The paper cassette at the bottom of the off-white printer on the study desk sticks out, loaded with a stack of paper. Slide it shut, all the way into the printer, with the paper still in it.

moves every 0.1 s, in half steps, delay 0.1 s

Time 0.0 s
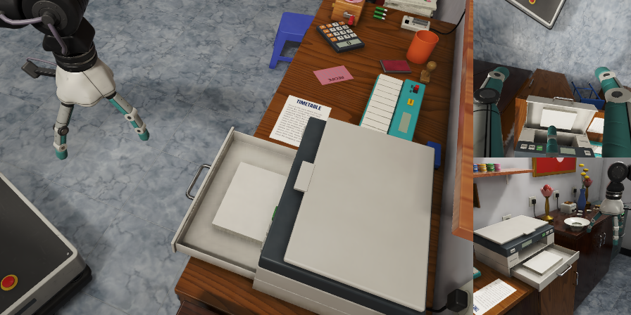C552 R444633368500600500565500576142t500418647i571541647m429541647e418571368

hold
R501500498499498498500t500504500i497498500m503498500
R503500495497494497500t500505500i496498500m504498500
R507500489493490494500i496498500m504498500
R510498484490486489500t500504500i496498500m504498500
R512496480487482486500t500503500i497498500m503498500
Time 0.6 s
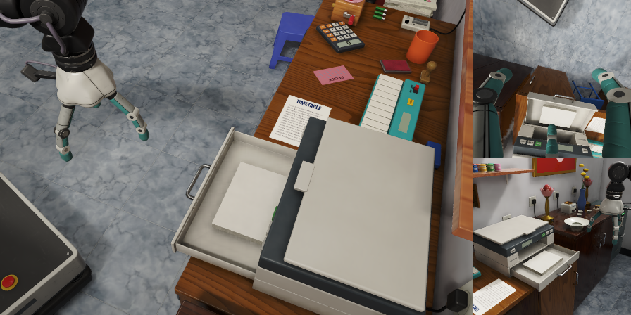C552 R445633366503600496561501579137t500423647i566538647m434538647e418571368

R514494477483478485500t500503500i497498500m503498500
R519492476482476483500t500503500i497498500m503498500
R520490479482476481500t500503500i497498500m503498500
R522486481482476481500t500503500i497498500m503498500
R523484483480476482500t500503500i497498500m503498500
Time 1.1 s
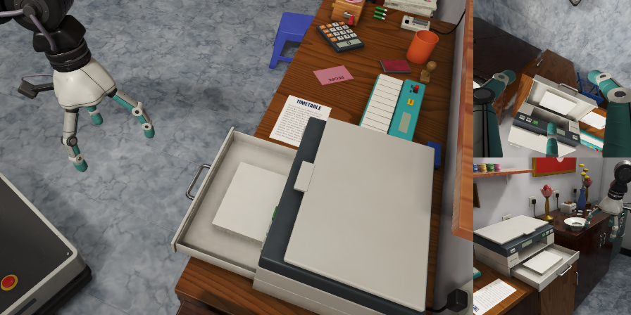C552 R450631360520597484544505590125t500429647i561535647m439535647e413571370

R523482485480476482500t500503500i497498500m503498500
R522480489482476481500t500503500i497498500m503498500
R521478491482476481500t500503500i497498500m503498500
R522476494482476483500t500503500i497498500m503498500
R523474498482476483500t500503500i497498500m503498500
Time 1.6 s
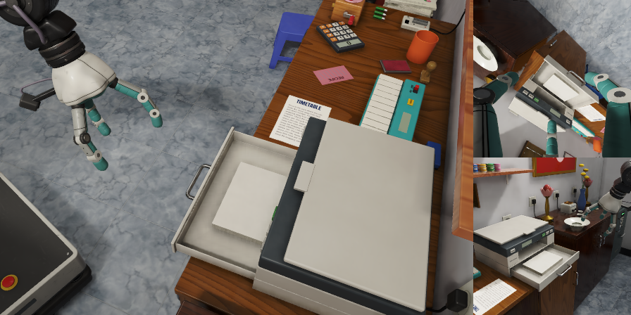C552 R456626356540588475525516596115t500434647i557532647m443532647e407571371

R521472499482474481500t500503500i497498500m503498500
R520470503482474481500t500503500i497498500m503498500
R519470505482476481500t500503500i496498500m504498500
R519472507484478483500t500503500
R515474506485482486500t500503500i496498500m504498500
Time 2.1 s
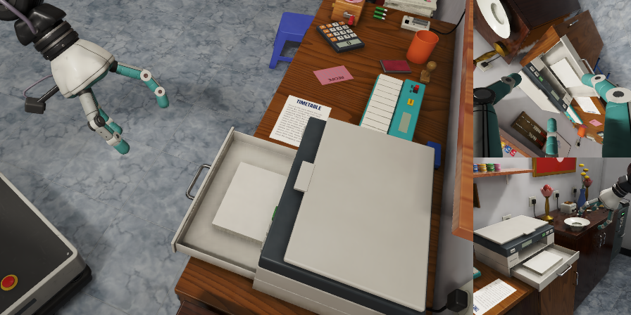C552 R463618357560575473506529595105t500438647i552530647m448530647e401571373

R511478507489486489500t500503500i496498500m504498500
R507484506492488492500t500503500
R505490503495492495500t500503500i496498500m504498500
Rt500504500i496498500m504498500
Ri496498500m504498500
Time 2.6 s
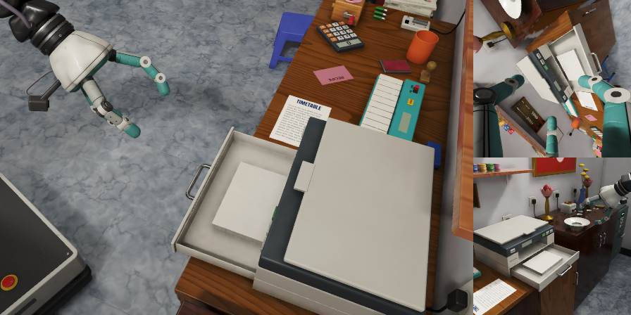C552 R465613358568568474499537593094t500443647i547527647m453527647e398571373

Rt500504500i496498500m504498500
Rt500503500i496498500m504498500
Rt500503500i496498500m504498500
Rt500504500i496497500m504497500
Rt500504500i496497500m504497500
Rt500505500i496497500m504497500
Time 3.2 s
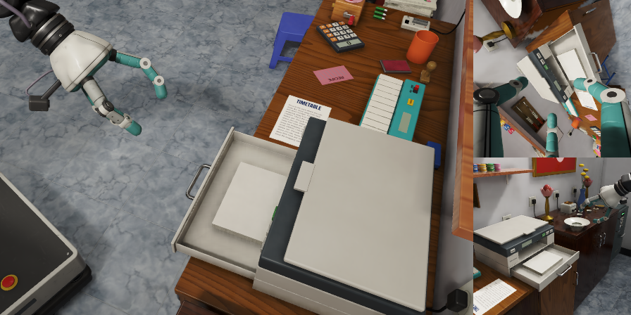C552 R465613358568568474499537593080t500449647i540523647m460523647e398571373

R500506500t500505500i495498500m505498500e500506500
R500516500t500505500i495498500m505498500e500516500
R500526500t500505500i495497500m505497500e500526500
R500534500t500505500i495497500m505497500e500534500
R498542499t500505500i495497500m505497500e500540500
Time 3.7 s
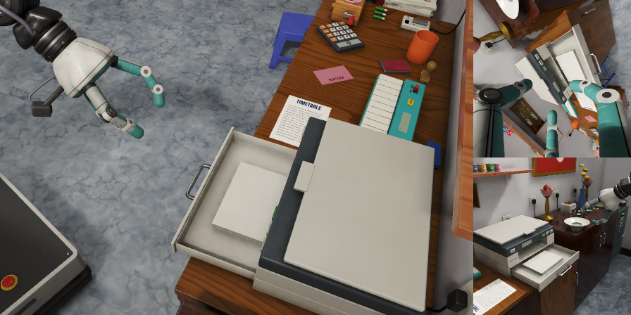C552 R465617358568568474499537593065t500457647i534520647m466520647e398574373

R500550500t500506500i495497500m505497500e502544501
R500558500t500506500i495497500m505497500e506546500
R500558500t500506500i495497500m505497500e507546498
R500556500t500506500i495497500m505497500e504544499
R500552500t500506500i495497500m505497500e502544501
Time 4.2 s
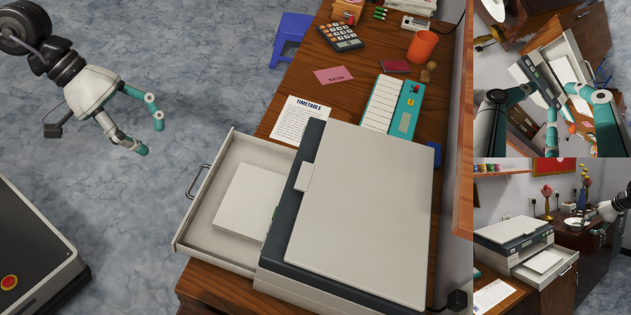C552 R465630358567570474498536593048t500466647i526515647m474515647e399586373

R500550500t500506500i495497500m505497500e500544500
R500552500t500506500i495497500m505497500e500544500
R500554500t500506500i495497500m505497500e502544501
R500554500t500506500i495497500m505497500e502544501
R500552500t500506500i495497500m505497500e500544500
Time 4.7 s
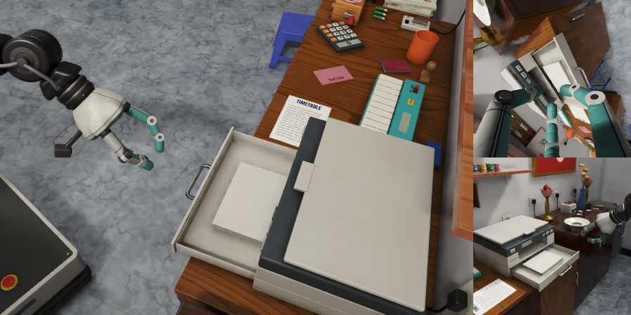C552 R465643358567570474498536593030t500475647i519511647m481511647e399599373

R500552500t500506500i495497500m505497500e500544500
R500552500t500506500i495497500m505497500e500544500
R500552500t500506499i494497499m506497499e500544500
R500550500t500506499i494497499m506497499e500544500
R500552500t500505500i495497500m505497500e500544500
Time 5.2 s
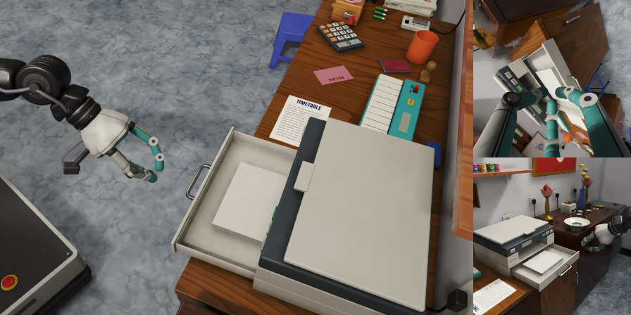C552 R465655358567570474498536593012t500485646i512507647m488507647e399611373

R498552499t500504500i496497500m504497500e500544500
R500552500t500504500i496497500m504497500e500544500
R500552500t500505500i495497500m505497500e502544499
R500552500e502544499
R500550500t500505500e500544500
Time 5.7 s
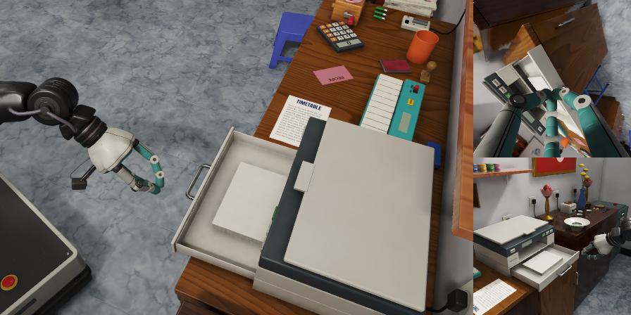C552 R465667358567570474498536593001t500491647i507504648m493504648e399624373

R500550500t500504499i494497497m506497497e500544500
R500548500t500505497i492496495m508496495e500544500
R500540500t500504497i493496496m507496496e496544501
R500530500t500505498i493496496m507496496e496536501
R500520500t500505498e498520499
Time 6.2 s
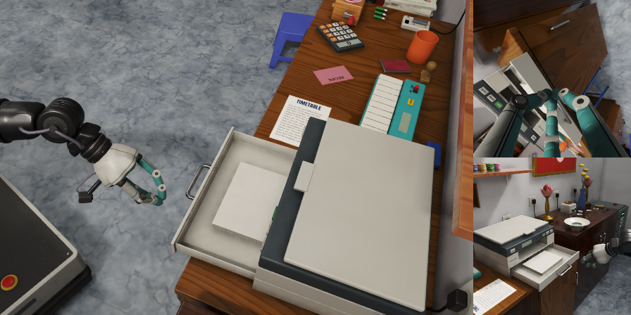C552 R465678358568569474499537593000t500492647i506503648m494503648e398636373

hold
hold
hold
hold
R517502492i494496496m506496496
R535504487501500502500
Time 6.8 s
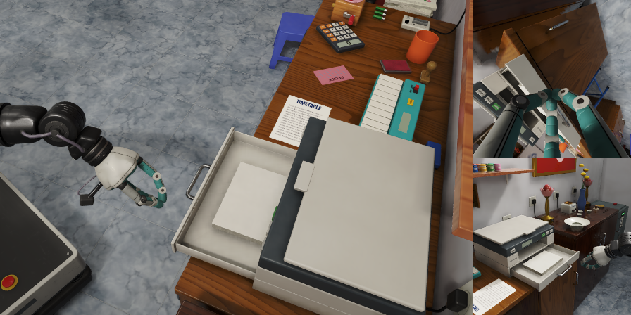C552 R465681358568568474499537593000t500492647i506503648m494503648e398639373

R548508482501500504500
R551506481501500504500
R546504483
R537504485501500502500
R537502485
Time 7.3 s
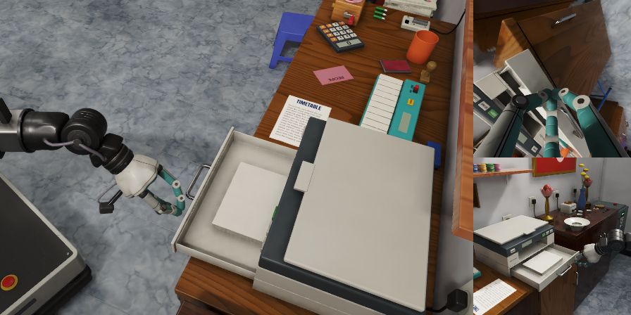C552 R477682354566570475498536593000t500492647i506503648m494503648e410639370

R544500483
R559498481t500515491i480488485m520488485
R568498477t500526482i467481469m533481469
R573498474t500531476i462477459m538477459
R573498474
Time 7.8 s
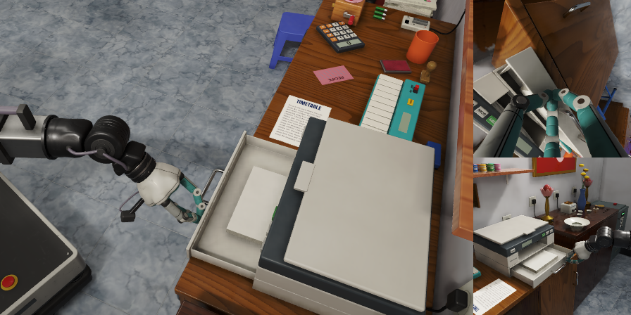C552 R488683349565571475498535594000t500495646i505503647m495504647e423639366

R575498475i462477460m538477460
R575498475
R573498474
R571498476
R563498480
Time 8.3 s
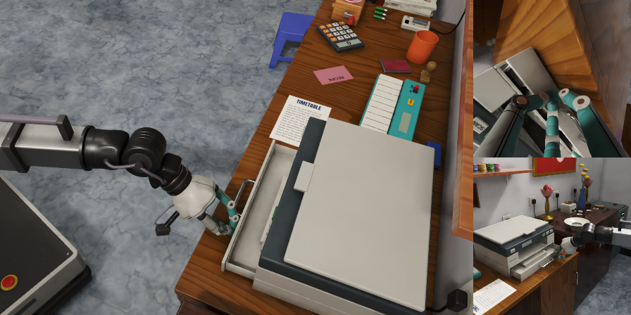C552 R506683342566571475497535594000t500496645i505503647m495504647e441639360

R555498482
R543498487
R534498488
R525498492
R521498493
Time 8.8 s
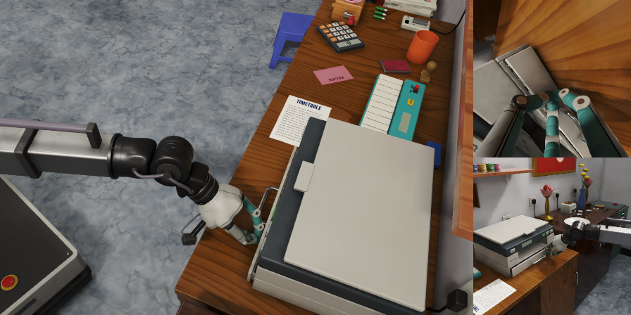C552 R518683338566571475497535594000t500496645i505503647m496504647e453639356

hold
hold
R501496502499500496500
R490492508498500493500
R470486513496498491500
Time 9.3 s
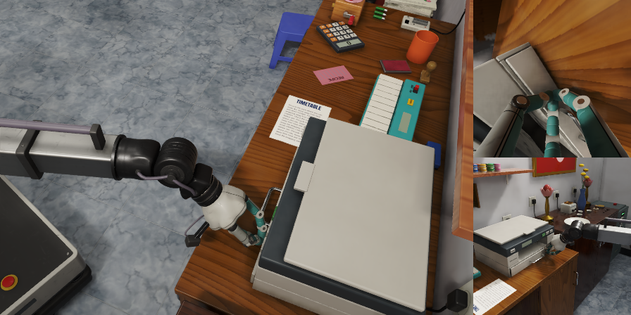C552 R519682337566571475498535594000t500496645i505504647m496504647e454639356

R450480518495494488500t500527481i464479465m535478465
R434470524495492482500t500529478i462477460m538477460
R424460527492492475500t500529477
R420450528491492471500
R422446529491490471500
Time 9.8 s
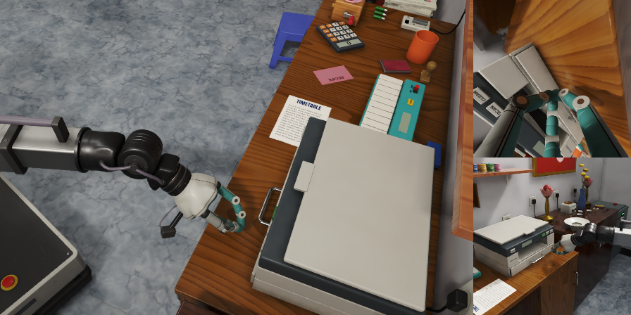C552 R506676342576560475498540592000t500495645i505503647m495504647e434639360

R431450525493490473500
R445456520494492476500t500527479i464479463m535479463
R459464514495494480500t500522484i470483472m530483472
R471474509497494487500t500516489i476487481m523487481
R484486504498496491500t500509494i484491489m516491489
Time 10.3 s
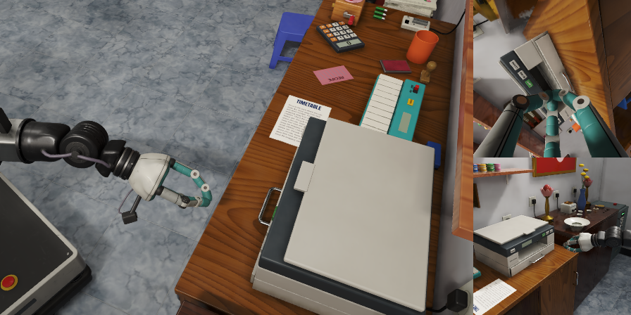C552 R490663349589539478501546589000t500495645i505503647m495504647e410639364

R496494501t500503498i492496495m508496495
Rt500500499i496498497m504498497
Ri496498497m504498497
Rt500500499i497498498m503498498
Rt500483506i512507505m487508505
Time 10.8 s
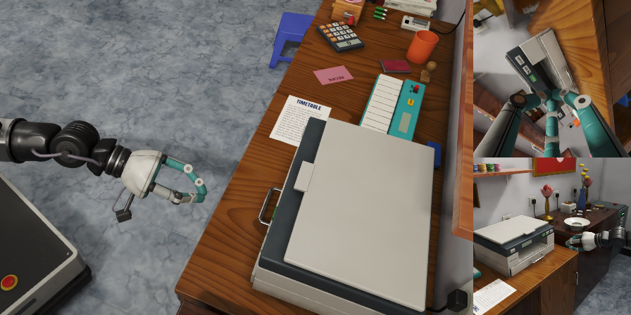C552 R488661349591536479502547588000t500492646i507504647m494504647e407639364

Rt500454507i544526507m456526507
Rt500435502i563537500m437537500
Rt500444495i553531494m447531494
Rt500467493m470517492
Ri511506495m489506495
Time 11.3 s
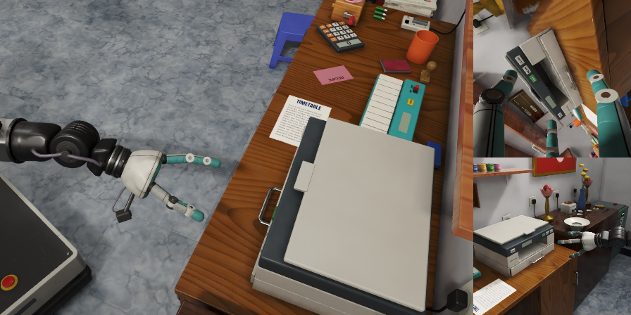C552 R488661349591536479502547588137t500424649i566538650m434539650e407639364

Rt500497498
hold
hold
Ri499500500
Rm501499500
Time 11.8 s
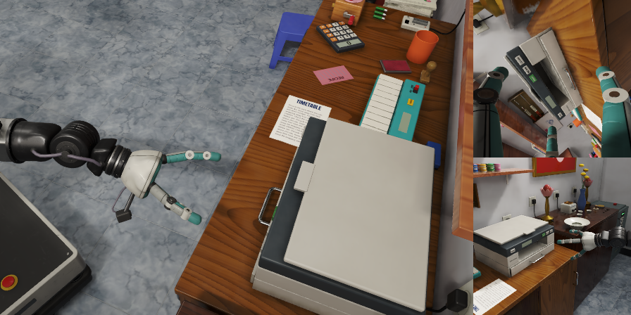C552 R488661349591536479502547588142t500417646i572541647m428542647e407639364

hold
Rt500501501
hold
hold
hold
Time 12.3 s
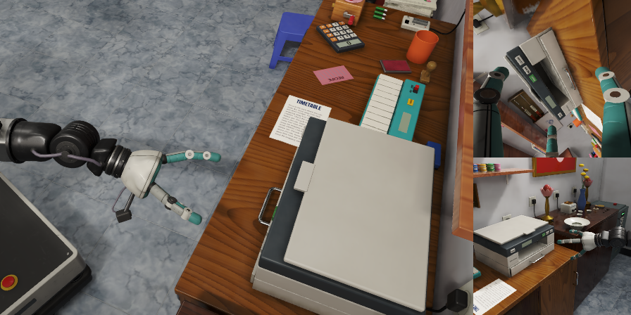C552 R488661349591536479502547588142t500418647i571541647m429541647e407639364

hold
hold
hold
hold
hold
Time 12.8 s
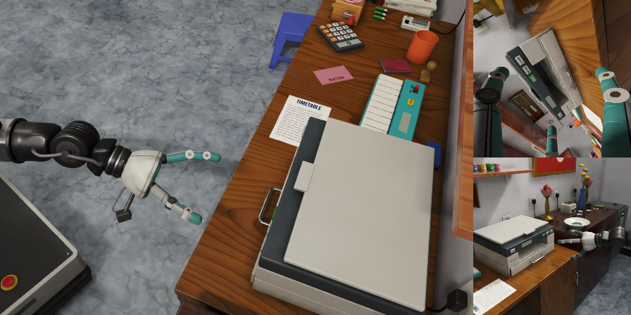C552 R488661349591536479502547588142t500418647i571541647m429541647e407639364

done
